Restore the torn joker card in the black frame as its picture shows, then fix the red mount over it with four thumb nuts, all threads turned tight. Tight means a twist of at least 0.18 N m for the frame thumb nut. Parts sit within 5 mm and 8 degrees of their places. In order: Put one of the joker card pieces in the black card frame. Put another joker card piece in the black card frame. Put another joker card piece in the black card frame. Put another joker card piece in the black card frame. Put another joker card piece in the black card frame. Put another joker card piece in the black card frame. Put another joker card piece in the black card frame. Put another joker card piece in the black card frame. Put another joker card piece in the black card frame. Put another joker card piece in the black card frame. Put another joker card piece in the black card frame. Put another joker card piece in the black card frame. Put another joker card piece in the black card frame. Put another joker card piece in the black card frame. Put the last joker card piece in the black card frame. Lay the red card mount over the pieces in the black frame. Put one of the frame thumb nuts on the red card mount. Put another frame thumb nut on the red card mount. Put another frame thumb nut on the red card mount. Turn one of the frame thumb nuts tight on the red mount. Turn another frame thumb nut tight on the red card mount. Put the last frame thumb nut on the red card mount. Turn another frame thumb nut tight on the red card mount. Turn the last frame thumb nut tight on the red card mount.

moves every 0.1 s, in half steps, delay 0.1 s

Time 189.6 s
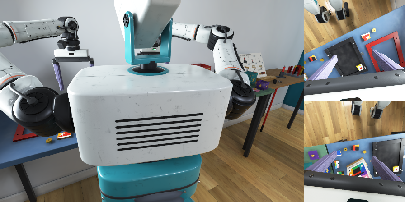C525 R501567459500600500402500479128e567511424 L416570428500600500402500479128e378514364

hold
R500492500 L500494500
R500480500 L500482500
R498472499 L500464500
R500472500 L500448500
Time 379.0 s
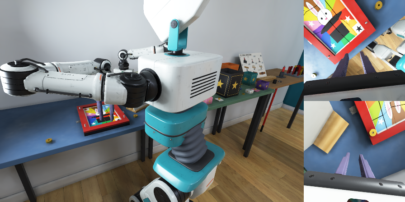C525 R456611522499600500401499511034e531535519 L448609428499600499600501493042e408537365

R577496603502492499500 L580508600502498499500
R577496603500494500500 L580508600502496499500
R578496601500494500500 L579510598
R579496582502494499500 L567518586503498498500
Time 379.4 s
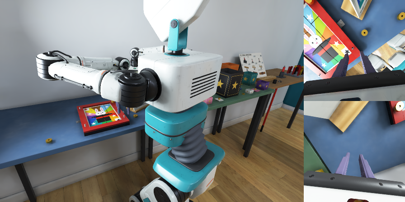C525 R473610545499600500400499506034e545536526 L466611449499600499600501496042e413536398

R579494549502492499500 L552526567503498498500
R577494490499492498500e581486513 L529536539e526514541
R577496438499494498500e595480508 L512540516
R574494405502494499500 L500524504
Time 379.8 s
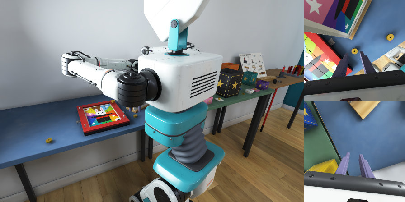C525 R490610554500600500400500500034e561535530 L478617463500600499600500497042e421539415

R573494394499492498500 L498508501
R571496390499492498500
R571496390499494498500
R573494389497494499500e566498487
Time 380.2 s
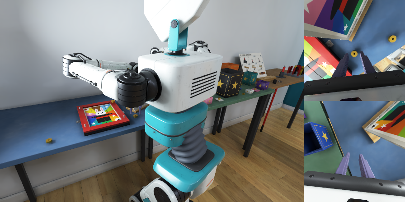C525 R506609533499600501400500494034e581533530 L478620464500600500600500498042e421541415

R571494390497494499500e561496486
R570496393496494498500
R567498400498494497500
R552498422
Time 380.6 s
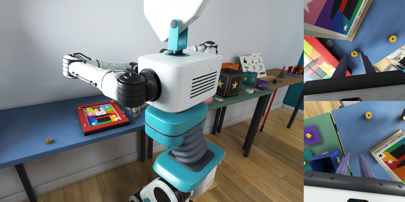C525 R522607509499600501401499490034e595534527 L478620464500600500600500498042e421541415

R535498448497498499500
R516498475497498499500
hold
hold
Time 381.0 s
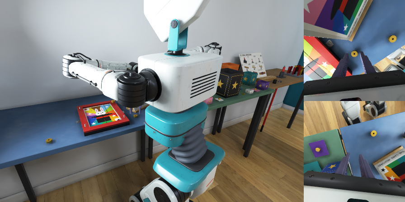C525 R530607497499600501401499487034e600535525 L478620464500600500600500498042e421541415

hold
L502512499500500500493
L499522498
L499526498
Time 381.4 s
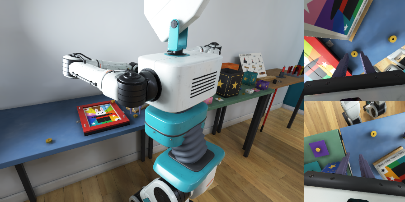C525 R530607497500600500401500487034e599535526 L478621464500600500600500498042e421541415

L500522500
L500514500
hold
hold
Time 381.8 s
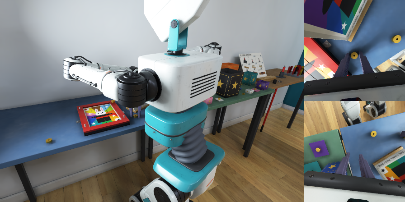C525 R530607497500600500401500487034e599535526 L478626464500600500600500498035e421544416

L500498500500500500483
hold
hold
hold
